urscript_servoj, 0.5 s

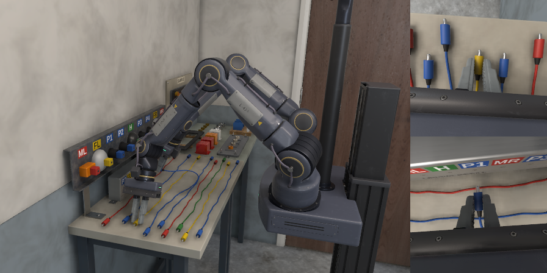R joints -10 55 15 88 -68 40 69, 589 -37 52, 40 -1 -92, -1 -100 0, 12. L joints -16 53 -28 91 -34 43 113, 522 304 15, 1 41 -91, 100 -3 0, 12. Torso joints 516. Base. Camera 81 1189 571, 24 -93 -28, -96 -26 3
servoj([-0.1786, 0.9569, 0.2565, 1.5416, -1.1941, 0.7015, 1.2050]) # right
rq_move(227) # right
servoj([-0.2782, 0.9287, -0.4803, 1.5807, -0.5923, 0.7521, 1.9735]) # left
rq_move(227) # left
set_torso([0.516])
set_base([0.000, 0.000, 0.0000])

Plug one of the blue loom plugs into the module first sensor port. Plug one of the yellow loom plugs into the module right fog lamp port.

servoj([-0.1783, 0.9589, 0.2512, 1.5410, -1.2033, 0.6907, 1.2052]) # right
rq_move(254) # right
rq_move(255) # left
set_base([0.000, 0.000, 0.0001])
